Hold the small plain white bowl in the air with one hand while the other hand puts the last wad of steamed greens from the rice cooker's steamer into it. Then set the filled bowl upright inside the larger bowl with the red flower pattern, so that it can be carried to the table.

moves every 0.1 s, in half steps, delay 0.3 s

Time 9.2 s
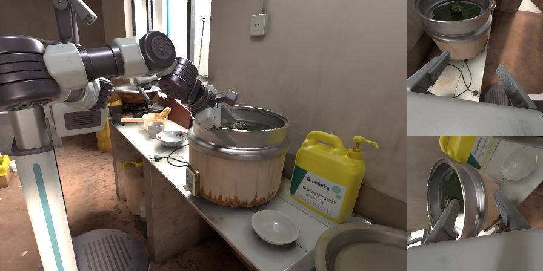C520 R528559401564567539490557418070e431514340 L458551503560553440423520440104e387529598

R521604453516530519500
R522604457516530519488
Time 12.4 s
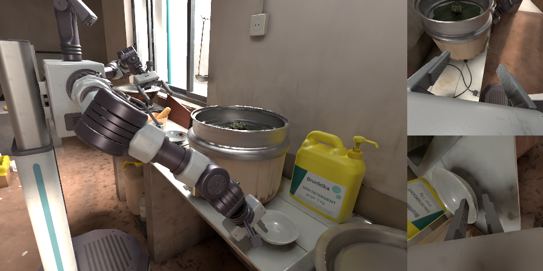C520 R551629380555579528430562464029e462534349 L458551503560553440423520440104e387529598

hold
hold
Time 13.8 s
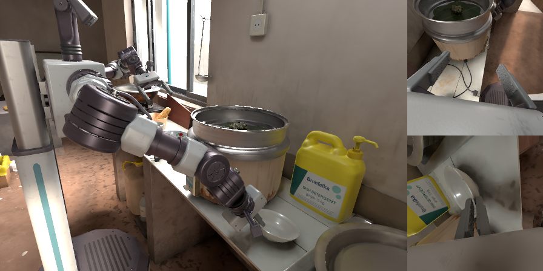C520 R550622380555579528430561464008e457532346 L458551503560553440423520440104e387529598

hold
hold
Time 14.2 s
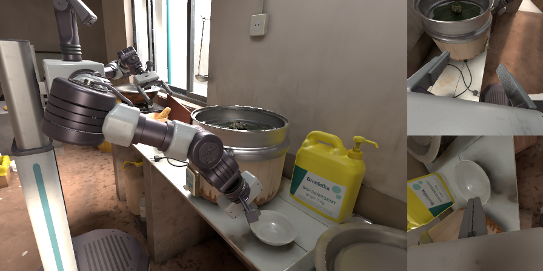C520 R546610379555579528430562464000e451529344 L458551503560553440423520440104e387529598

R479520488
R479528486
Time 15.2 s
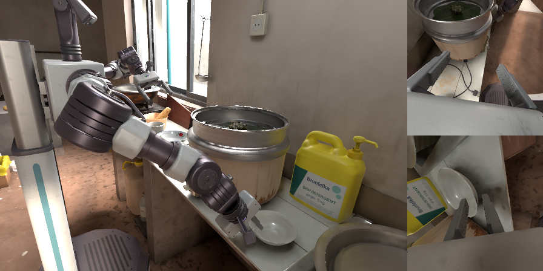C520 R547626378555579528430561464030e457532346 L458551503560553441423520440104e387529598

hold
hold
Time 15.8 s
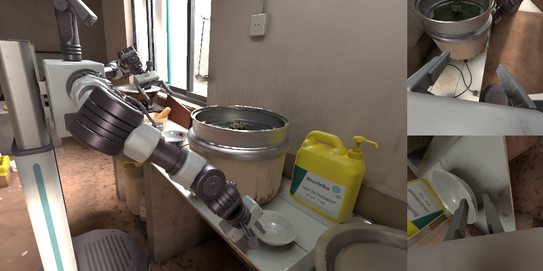C520 R549629379555579528430562464030e460534348 L458551503560553440423520440104e387529598

hold
hold
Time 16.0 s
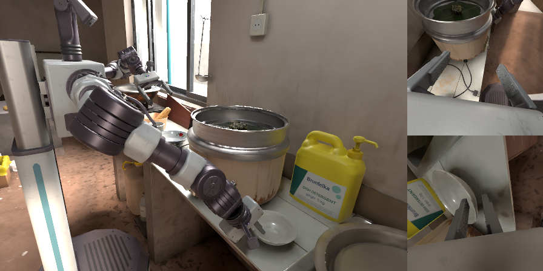C520 R549629379555579528430561464024e460534348 L458551503560553440423520440104e387529598

hold
hold
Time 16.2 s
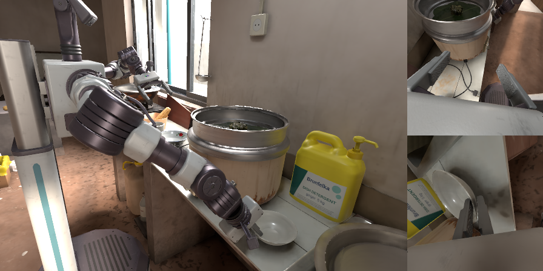C520 R548629379555579528430561464007e460534348 L458551503560553440423520440104e387529598

hold
hold
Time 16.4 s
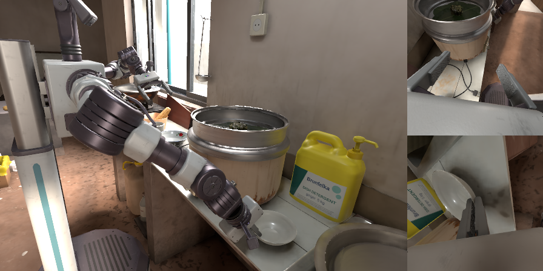C520 R549629379555579528430561464004e460534348 L458551503560553440423520440104e387529598

R498484500
R496462501
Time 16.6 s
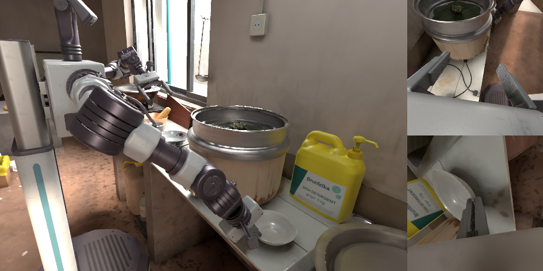C520 R548629379555579528430561464003e460534348 L458551503560553440423520440104e387529598

R492438500
R483424495
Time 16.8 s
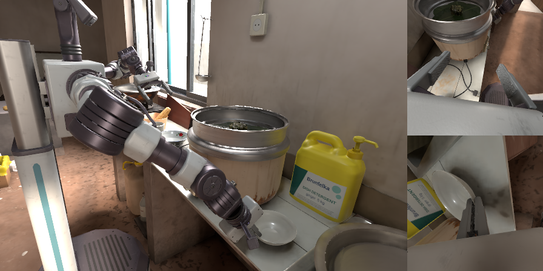C520 R548629379555579528430561464003e460534348 L458551503560553440423520440104e387529598

R476424495e455486481
R474434493
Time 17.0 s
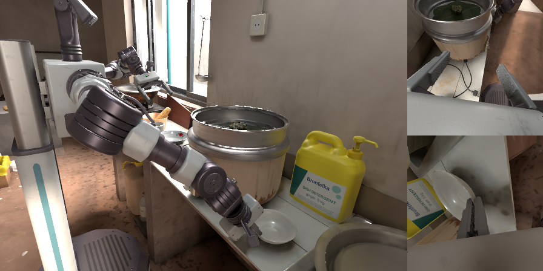C520 R548627379554579528429561464003e459533347 L458551503560553440423520440104e387529598

R481452496
hold
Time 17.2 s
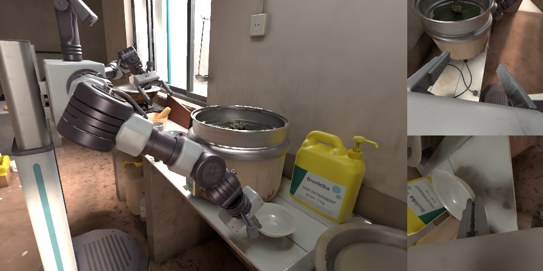C520 R548622379554579528429561464003e455531345 L458551503560553440423520440104e387529598

R496492501
hold
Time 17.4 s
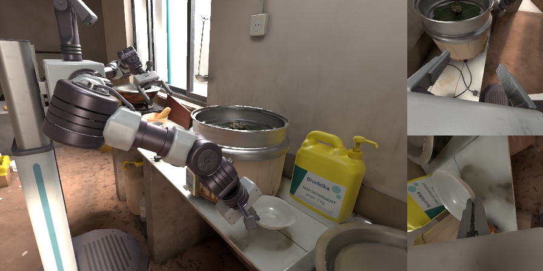C520 R545613378555579528429561464003e450529343 L458551503560553440423520440104e387529598

hold
R472474493500494498500 L504490489497498505497
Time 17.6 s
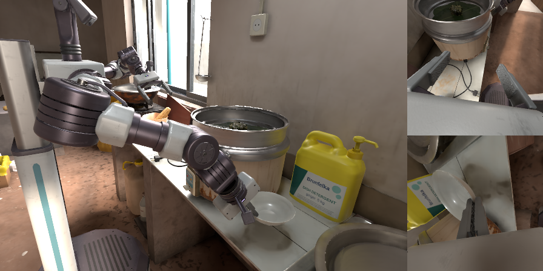C520 R543610378555579528429561464003e449529343 L458551503560553440423520440104e387529598

R445452489500490498500 L514482477492494512492
R421430483502484498500 L522474467489490518500
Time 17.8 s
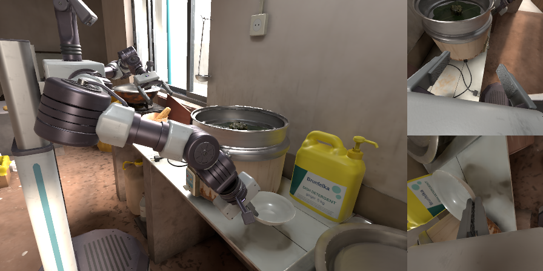C520 R544611378554579528429561464003e449529343 L458551503560553440423520440104e387529598

R413420485502480500500 L525472464488488521494
R410412490502476500500 L529472463486486523500
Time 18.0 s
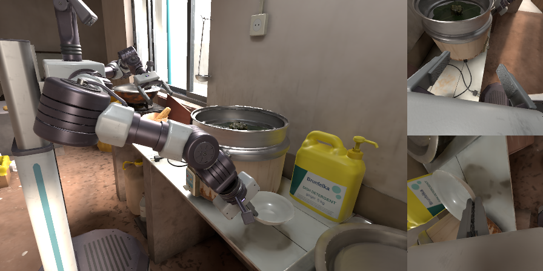C520 R542610378554579528430561463003e447528342 L459551503560553440423519439103e388528597

R412408498500474500500 L530474467485484526493
R415402505500472498500e425458503 L529476472485480526500
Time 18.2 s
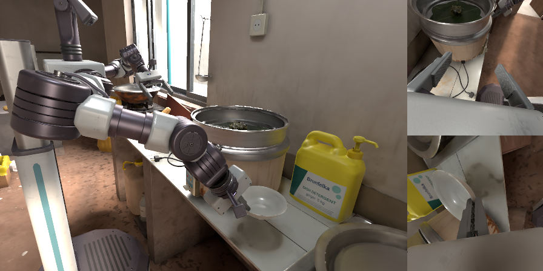C520 R537605376554579530431561461003e439525340 L461549500559554440423514437096e394525595

R417398515500472500500 L525476474483478528492
R422396526502470500500 L523476475483478528500
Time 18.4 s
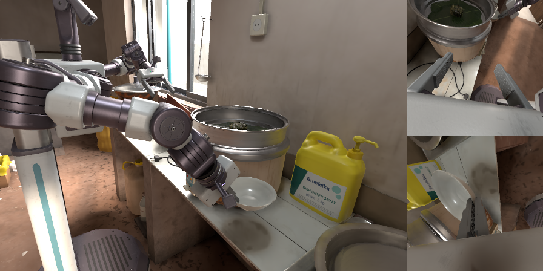C520 R526595374550579535435561455003e430520339 L464546495557557440426503433091e399521592

R430396537502468500500 L522478479483476528492
R437398552502464500500 L521482483484476530500
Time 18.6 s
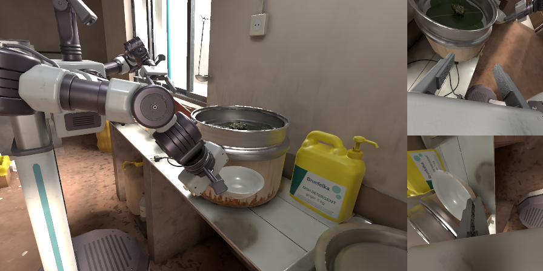C520 R518586374547579539440561449003e423515339 L468544493555559441431492428084e404517588

R444402566502464500500 L518484486484474530492
R451410579502464500500 L514486489486474529500
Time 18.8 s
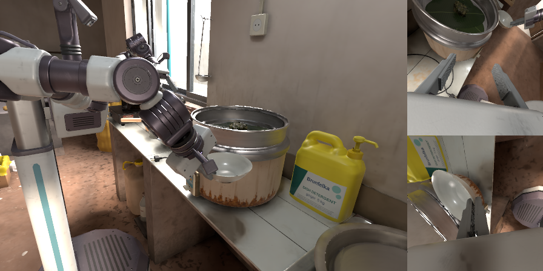C520 R510576377543579544445561443003e416511341 L470541490554561441438481424079e408514585

R455418591502464500500 L510488490485474527492
R459428600502464500500 L508490490485474527500
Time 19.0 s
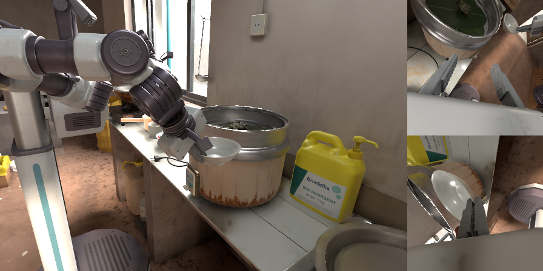C520 R504566381538579548452561437003e413505342 L473540488552563442447471420072e411511582

R461438610502464500500 L504490489485474527491
R460450616502464500500 L502490489485474527500
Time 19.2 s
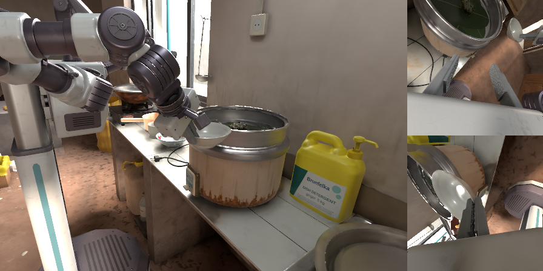C520 R500557388532579552460561432003e412501344 L475538487550565443458461418066e413509579

R457462621502466500500 L500490488488476529491
R455474621502468502500 L497490486488476529500
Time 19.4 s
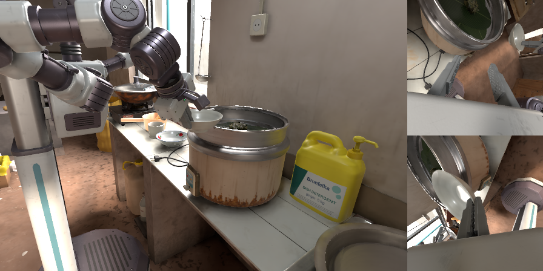C520 R497552395527579555466561428003e413498345 L475538486549567444466456417059e415507577

R453482620502470502500 L494490483488476529490
R454490613502472502500 L491488475486476529500
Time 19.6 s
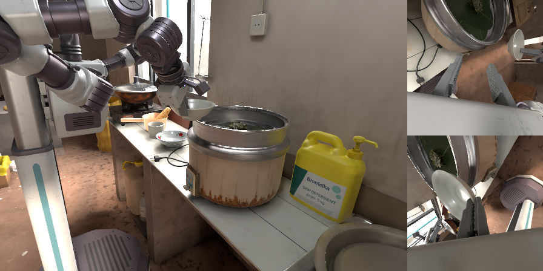C520 R492545409519579558477561424003e416496346 L476537485547569445482447417053e417505575

R456494603504476499500 L485486468486478533489
R466498572504484499500 L481484459488480533500e520470459
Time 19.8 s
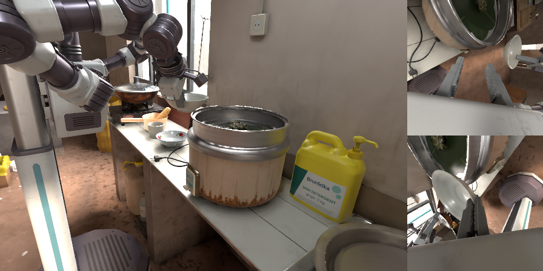C520 R489543417514580559483561422003e421495347 L476536484545571446491443418046e418503572

R477498539504492499500 L480482453490484533492e516462456
R489496517 L479480449493488528500
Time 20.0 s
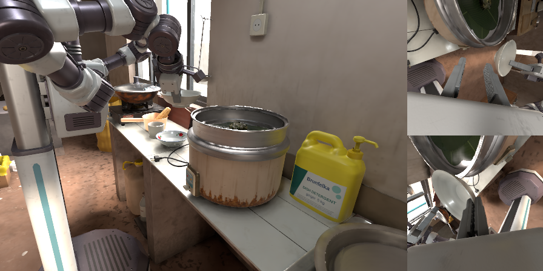C520 R484542431506580560492560420003e428495347 L476535481541573446507438421038e420502570

L481482455495492524500
L486490472497496513500
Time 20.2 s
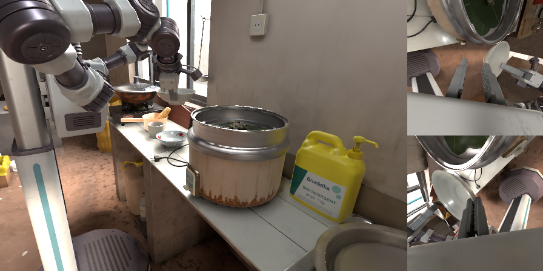C520 R481542438503580560497560420003e433495348 L475534478538575446517437424031e422499566

hold
R496498503
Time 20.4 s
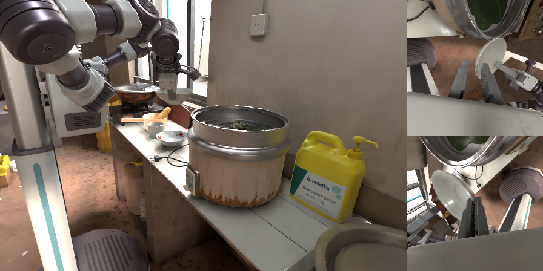C520 R479542441502579561499561421003e434495348 L473532472531578445530438428026e423495562

L496498503
hold
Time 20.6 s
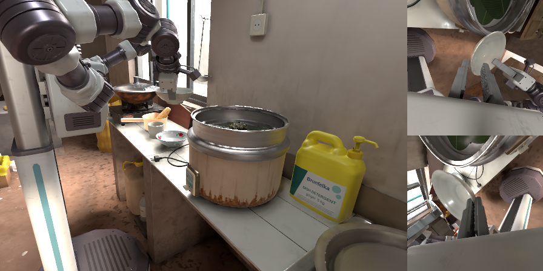C520 R480542441502579561499561421003e434495348 L472531468527579445535439429026e424494559

hold
hold
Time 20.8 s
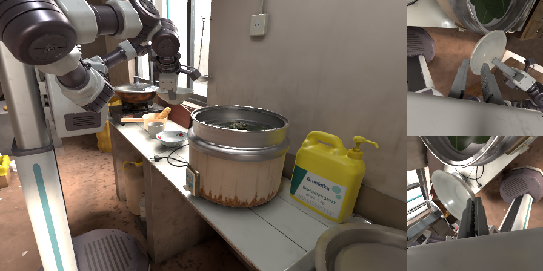C520 R480542441502579561499561421003e434495348 L472531469527579445535438429026e424494559

L496496501
L494496501
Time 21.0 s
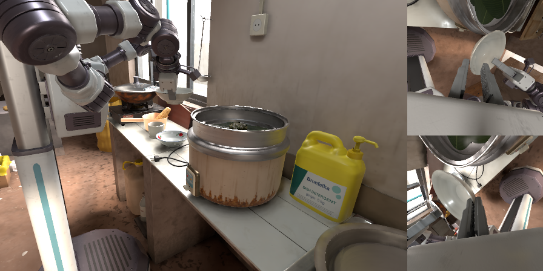C520 R479542442502579561499561421003e434495348 L472531469527579445535438430026e424494559

hold
hold
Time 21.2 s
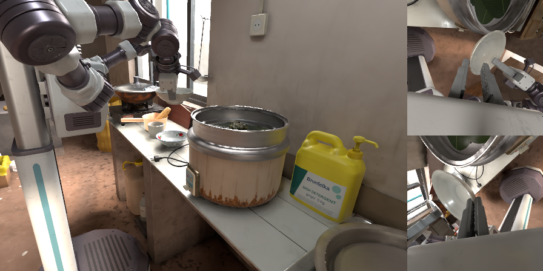C520 R479542441502579561499561421003e434495348 L472531468527579445535438429026e425494559

hold
L503528487
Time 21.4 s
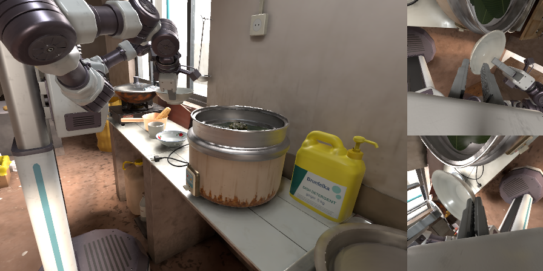C520 R480542441502579561499561421003e434495348 L472530469527579445535438429026e424494559

L511556473
L514562467
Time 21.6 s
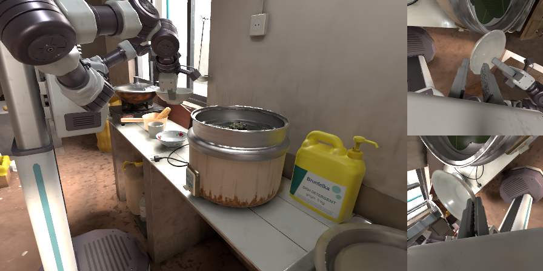C520 R479542441502579561499561421003e434495348 L471530469527579445535438429026e424494559

L511548471
L503526485
